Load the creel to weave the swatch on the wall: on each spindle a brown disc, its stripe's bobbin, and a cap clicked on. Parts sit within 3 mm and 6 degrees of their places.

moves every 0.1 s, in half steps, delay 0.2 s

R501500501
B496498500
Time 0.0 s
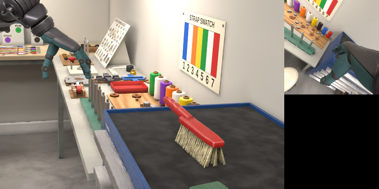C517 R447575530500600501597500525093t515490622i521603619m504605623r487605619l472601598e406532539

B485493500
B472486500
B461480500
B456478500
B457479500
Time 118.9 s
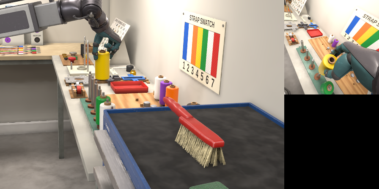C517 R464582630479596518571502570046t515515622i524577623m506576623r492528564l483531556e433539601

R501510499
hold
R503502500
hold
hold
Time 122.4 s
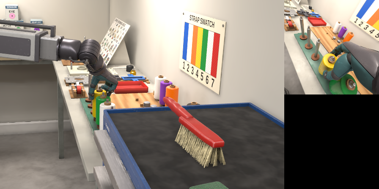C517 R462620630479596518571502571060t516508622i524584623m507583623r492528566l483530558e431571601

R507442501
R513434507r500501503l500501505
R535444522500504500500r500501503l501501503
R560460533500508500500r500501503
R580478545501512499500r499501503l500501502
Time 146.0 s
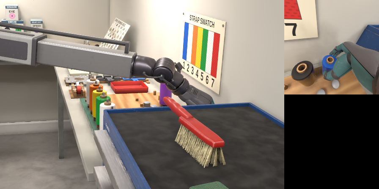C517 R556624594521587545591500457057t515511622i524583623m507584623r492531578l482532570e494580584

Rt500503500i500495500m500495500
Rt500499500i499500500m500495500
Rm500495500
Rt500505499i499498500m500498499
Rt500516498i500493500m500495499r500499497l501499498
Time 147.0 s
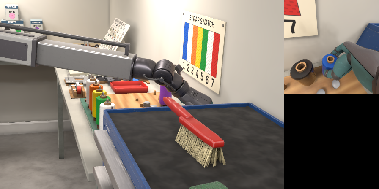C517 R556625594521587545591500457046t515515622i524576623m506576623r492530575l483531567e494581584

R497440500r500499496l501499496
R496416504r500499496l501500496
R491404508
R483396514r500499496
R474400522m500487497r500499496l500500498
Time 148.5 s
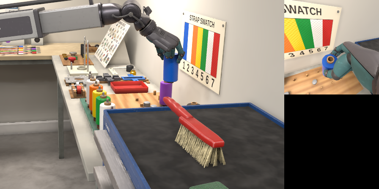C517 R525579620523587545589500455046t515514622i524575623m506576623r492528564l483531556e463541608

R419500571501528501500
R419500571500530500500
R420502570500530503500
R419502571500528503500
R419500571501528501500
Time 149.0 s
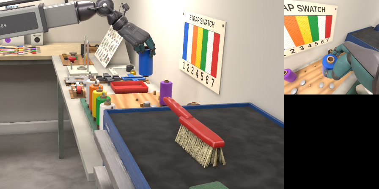C517 R502579639534586538575500434046t515514622i524575623m506576623r492528564l483531556e438542632

R420500573501528501500
R423502570500528503500
R421502571500530503500
R421500571501530501500
R421502571501528501500
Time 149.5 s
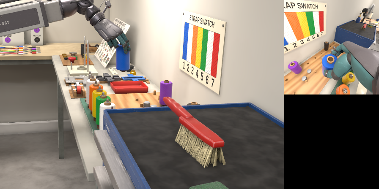C517 R480579658542586528554501416046t515514622i524575623m506576623r492528564l483531556e419542656

R420504573501528504500
R421504571501528504500
R426508567501526501500
R433512563500522503500
R453516546501512504500
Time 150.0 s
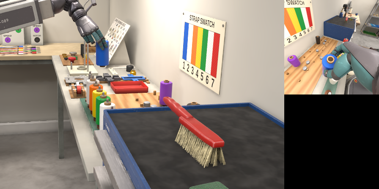C517 R457579677548586516528501404046t515514622i524575623m506576623r492528564l483531556e404543679

R471520528501506504500
R487520513
R499516504
R503510500
R501506499
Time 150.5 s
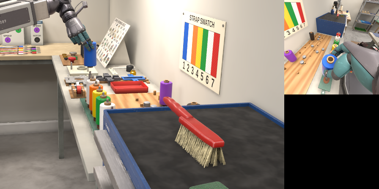C517 R445584688549586510517502401046t515514622i524575623m506576623r492528564l483531556e396546691

hold
hold
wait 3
R504500499
hold
hold
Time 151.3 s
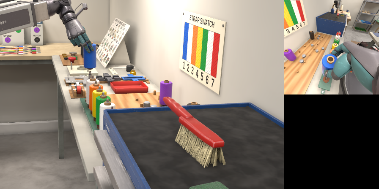C517 R445585688549587510517502402046t515514622i524575623m506576623r492528564l483531556e396547691

hold
R504510499
R504520499
R503524500
R503526500
R501532499
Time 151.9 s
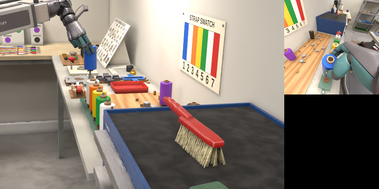C517 R446588688549587510517502402046t515514622i524575623m506576623r492528564l483531556e397549691

R501538499
R501550499
R501564499
R501574499
R501576499
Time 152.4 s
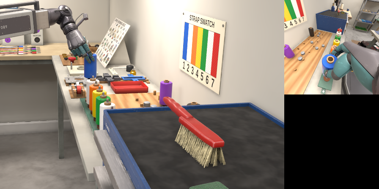C517 R446598689549587510517502402046t515514622i524575623m506576623r492528564l483531556e397557691

R501568499
R501552499
R501536499
R501524499
Rt503525494i498486498r500501498
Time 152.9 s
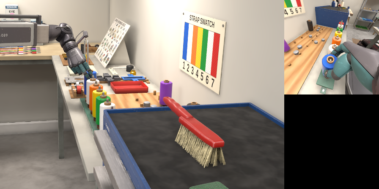C517 R446617689549587510517502402046t515514622i524575623m506576623r492528564l483531556e397573691

R503502497
hold
R501500499
Rt501520496i498490499m500491498
R501502499t500507499i499497499m500497499r499500500
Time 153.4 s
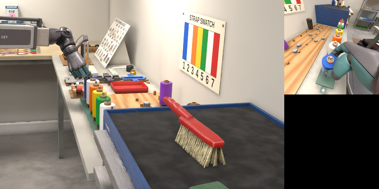C517 R445620688549587510517502402046t516514622i524575623m506575623r492529563l483531556e397575691

Rt500499500i501500500m500501500r500500501
Ri501500500r500499500
R504502499t500499500i500501500m500501500r500500499
Rr500500499
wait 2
R501498499
R501480499
R501460499t499500499
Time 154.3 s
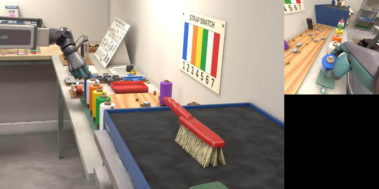C517 R446620688549587510517502402050t516512623i524577623m506577623r493528564l483531556e397575691

R504438499500498500500
R509422497499496501500
R524430493496490504500t499505500i500501500m500501500r499503514l499501515
R545448492493482507500t500505500i500499500m500499499r499503513l499501514
R569476488491476508500t500512499i500495500m500495499r499502508l500501509
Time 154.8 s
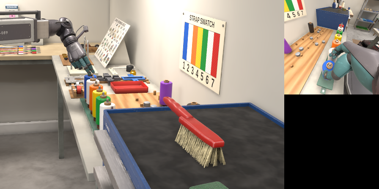C517 R446607688548587511519502402050t516512622i523577623m506577623r493528564l483531556e397565691

R586498485490472513500t499500500i500501500m500501500r499501503l500501504
R591516484489470514500t500499500
R591530484489468511500
R588538484489468511500
R585542484489468514500
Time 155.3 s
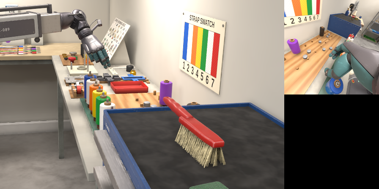C517 R464602685535593513541497409044t515518622i524577623m506577623r491531577l482532569e413559687

R584544485489468514500
R584548485490468513500
R584550485489468511500
R584550485489468511500
R582552484489468514500
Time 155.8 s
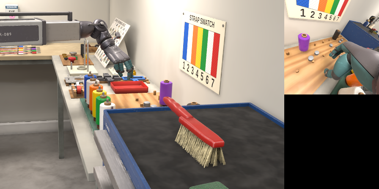C517 R486614682519598511567495426047t515516622i524578623m506578623r491531578l482532570e435567681

R579550487489470514500
R578552488490470513500
R572552488491472511500
R557548489493480507500
R538540493497490503500
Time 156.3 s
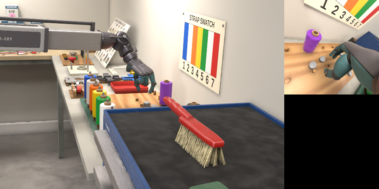C517 R508628678504600503586498449047t515516622i524578623m506578623r491531578l482532570e458576676

R518528496
R506518497
R500512497
hold
R501502499
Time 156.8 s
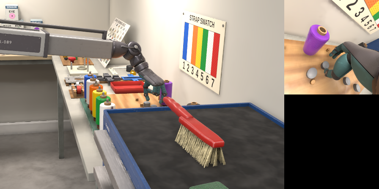C517 R517637676500600500591500458047t515516622i524578623m506578623r491531578l482532570e467584675

hold
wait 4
R499500499
hold
hold
hold
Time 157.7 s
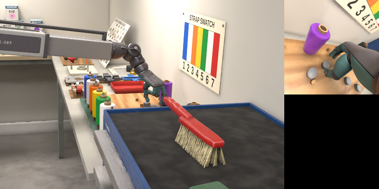C517 R517638676500600500590500457047t515516622i524578623m506578623r491531578l482532570e467584675

R499510499t500503500i500497500m500497500
R497522500t500505500i500495500m500495500
R499526499
R500524500t500504500i500496500m500495500
R500518500t500503500i500496500m500495500
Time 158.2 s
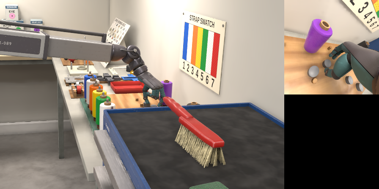C517 R516641676500600500591500457040t515520622i524575623m506575623r491531578l482532570e467587675

R501512499t500503500i500496500m500495500
Rt500503500i500496500m500495500
Rt500504500i500496500m500495500
Rt500504500i500496500m500495500
Rt500504500i500496500m500495500
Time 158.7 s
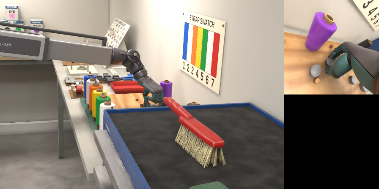C517 R516645676500600500590500457029t515524622i524569623m506568623r491531578l482532570e467590675

Rt500499500i500496500m500498500
Rt500501500i500499500
Rt500509497i500497499m500496498r500500498l501500500
Rt501518495i499494499m500493497r501499496l501500497
R500492500t502521493i499491498m499491496l502499496
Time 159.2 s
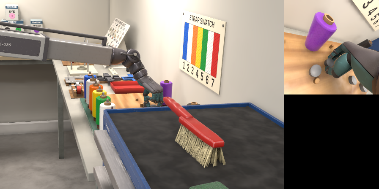C517 R516645676500600500590500457025t515524622i524566623m506564623r491531578l482532570e467590675

R497484500r500499496
R486474500i498489497m499489496r500499496l502500496
R472464503m500490496r500499496l501499496
R452454508500504500500r500499496l501499496
R433446512499506501500t501519494m500491497r500499496l501499496
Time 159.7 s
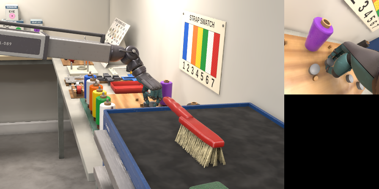C517 R514640677500600500590500457021t516528621i523565623m505563622r492530573l483531564e465587675

R423444513499506501500i499490498r500499496
R419442512500506500500
R416444515500506500500r500499496l500501498
R416444515499508501500
R418446513499508501500
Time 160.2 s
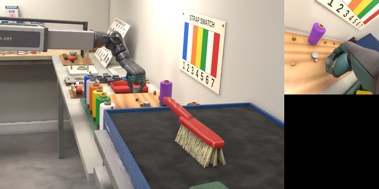C517 R494625680501600500588499453021t516528622i524565623m506563623r492528568l484530559e448575678

R415446516500506500500r500500497l500501499
R416448515500506500500
R415446513499506501500
R414448515500506503500
R416452515500508503500r500501498
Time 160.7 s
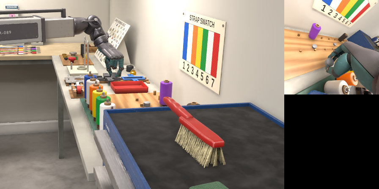C517 R471610685502600499585498447021t516528622i524565623m506563623r492528565l483531557e426562682

R423458513499506501500
R433468512499504501500
R449484508
R470500504
R489508503
